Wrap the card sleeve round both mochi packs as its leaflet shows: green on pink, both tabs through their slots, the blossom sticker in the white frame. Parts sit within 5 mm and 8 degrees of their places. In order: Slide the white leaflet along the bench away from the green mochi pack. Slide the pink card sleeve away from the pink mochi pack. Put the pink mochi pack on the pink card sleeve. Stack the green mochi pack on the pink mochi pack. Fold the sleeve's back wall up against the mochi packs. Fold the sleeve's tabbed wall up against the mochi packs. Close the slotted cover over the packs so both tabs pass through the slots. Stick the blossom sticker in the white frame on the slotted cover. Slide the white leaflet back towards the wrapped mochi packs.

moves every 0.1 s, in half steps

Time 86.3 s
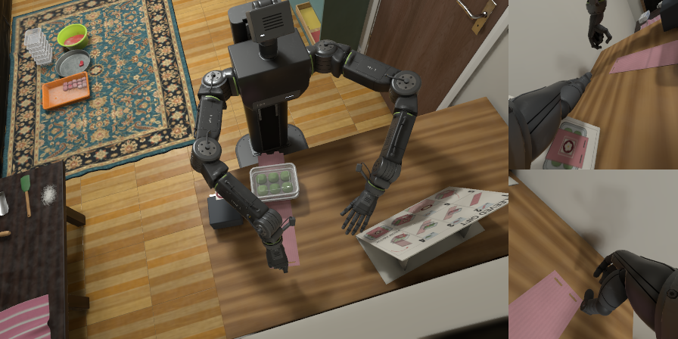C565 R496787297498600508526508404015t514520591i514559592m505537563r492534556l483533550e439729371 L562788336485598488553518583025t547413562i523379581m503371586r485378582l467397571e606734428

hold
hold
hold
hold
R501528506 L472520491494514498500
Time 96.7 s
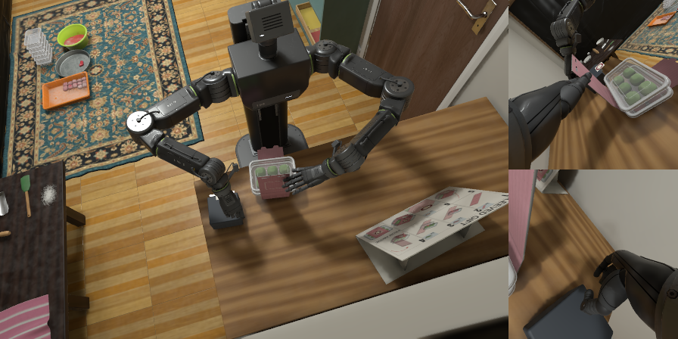C565 R459782341500600501550500413015t514520591i514559592m505537563r492534556l483533550e383730400 L522768359490599499598511516025t547413562i522378580m503371586r485378582l467397571e597729418

Rt522512502i499517506m499501513r500500504l500499501
Rt537529496i501541503m498522537r499506526l499500513
Rt539544484i503549494m498566538r495540545l494517533
Rt520551473i508543485m499584515r494577530l485551532
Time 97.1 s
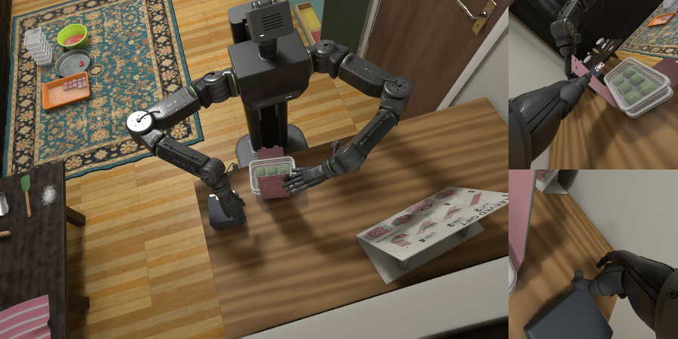C565 R459782341500600501550500413021t549543589i514596597m503556599r491539582l482533565e383730400 L522768359490599499598511516025t547413562i522378580m503371586r485378582l467397571e597729418

Rt497545472i507520489m500572487r495579504l483568509
Rt491527482i506508493r496550485l488552493
Rt493511492i503504496l496526485
Rt494503499m500504496r500507493l501508492
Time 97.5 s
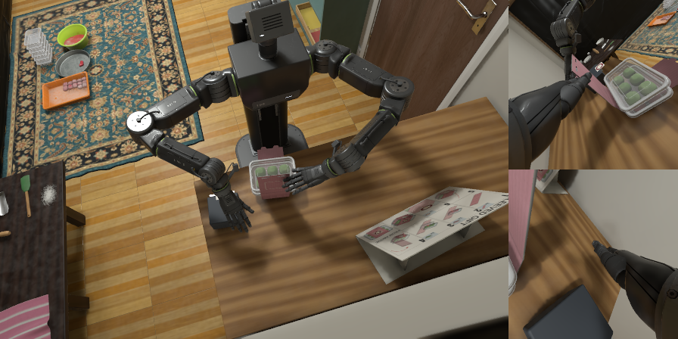C565 R459782341500600501550500413024t551586562i522618584m503627587r486616587l466600576e383730400 L522768359490599499598511516025t547413562i522378580m503371586r485378582l467397571e597729418

R502496504r499505494
R502490504t497501501i500501499e502492497 Le499498497
R501482503i500501498e501484498 L501500503
R502474501e502474497 Le501488498
